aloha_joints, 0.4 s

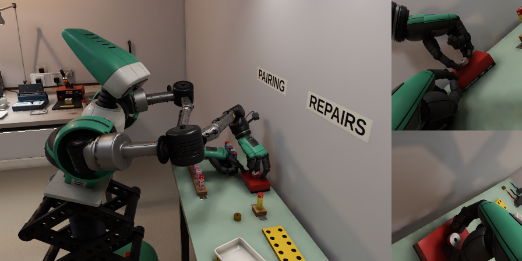R joints 118 20 -99 84 66 -102 113, 629 -93 853, 1 -1 -100, 60 -80 2, 30, tips 16 24 124, 24 69 125, 7 70 125, -10 40 66, -21 39 59. L joints 114 21 -107 120 27 -88 107, 533 -42 815, 41 -3 -91, -91 3 -41, 0, tips 33 -78 95, 29 -110 121, 5 -40 64, -10 -38 59, -22 -38 54. Torso joints 117. Base. Camera 368 -998 1402, 5 92 -39, 100 -5 -1
[1.986, 0.363, -1.860, 2.094, 0.475, -1.530, 1.870, 0.00, 0.033, -0.078, 0.095, 0.029, -0.110, 0.121, 0.005, -0.040, 0.064, -0.010, -0.038, 0.059, -0.022, -0.038, 0.054, 2.067, 0.348, -1.731, 1.462, 1.156, -1.782, 1.977, 0.32, 0.016, 0.024, 0.124, 0.024, 0.069, 0.125, 0.007, 0.070, 0.125, -0.010, 0.040, 0.066, -0.021, 0.039, 0.059, 0.117, 0.000, 0.000, 0.000]

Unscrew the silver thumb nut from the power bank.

[1.981, 0.364, -1.860, 2.083, 0.498, -1.517, 1.856, 0.00, 0.033, -0.078, 0.095, 0.029, -0.100, 0.124, 0.005, -0.041, 0.064, -0.010, -0.037, 0.059, -0.022, -0.038, 0.054, 2.050, 0.296, -1.719, 1.382, 1.181, -1.853, 2.058, 0.31, 0.016, 0.023, 0.125, 0.024, 0.069, 0.125, 0.007, 0.070, 0.125, -0.010, 0.040, 0.066, -0.021, 0.039, 0.059, 0.116, 0.000, 0.000, 0.000]
